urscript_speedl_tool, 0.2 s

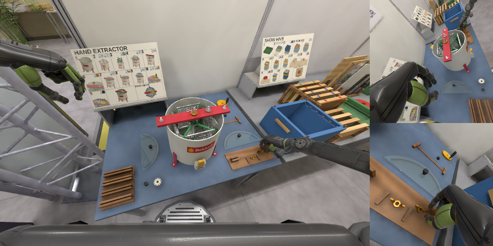R 462 653 347, 1 100 -1, -32 1 95, 7, tips 15 31 125, 16 62 125, 7 44 74, -10 40 66, -21 39 60. L -299 202 259, 0 100 0, -77 -1 -64, 15, tips 15 -32 124, 23 -62 125, 6 -62 125, -10 -40 66, -22 -39 60. Base. Camera 1397, 0 77 64, 100 0 0

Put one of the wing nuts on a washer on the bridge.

speedl(in_tool([0.002, 0.009, 0.058, 0.00, 0.00, 0.00]), a=5) # right
rq_move(236) # right
set_thumb([0.000, 0.000, 0.000]) # right
set_index([0.000, 0.000, 0.000]) # right
set_middle([0.000, 0.000, 0.000]) # right
set_ring([0.000, 0.000, 0.000]) # right
set_little([0.000, 0.000, 0.000]) # right
speedl(in_tool([-0.003, -0.001, 0.001, 0.00, 0.00, 0.00]), a=5) # left
rq_move(215) # left
set_thumb([0.000, 0.000, 0.000]) # left
set_index([0.000, 0.000, 0.000]) # left
set_middle([0.000, 0.000, 0.000]) # left
set_ring([0.000, 0.000, 0.000]) # left
set_little([0.000, 0.000, 0.000]) # left
set_base([0.000, 0.000, 0.00])
